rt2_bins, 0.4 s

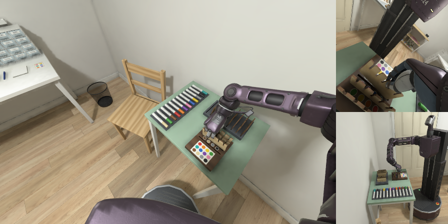R 419 -99 87, 3 -6 -100, -88 48 -6, 0, tips 12 34 105, 20 46 105, 5 45 106, -8 35 47, -18 35 43. Base. Camera 123 19 574, 59 17 -79, 28 -96 0

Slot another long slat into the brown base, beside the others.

0 133 125 126 140 137 128 255 127 128 127 128 128 128 129 129 129 127 129 128 128 128 128 128 128 128
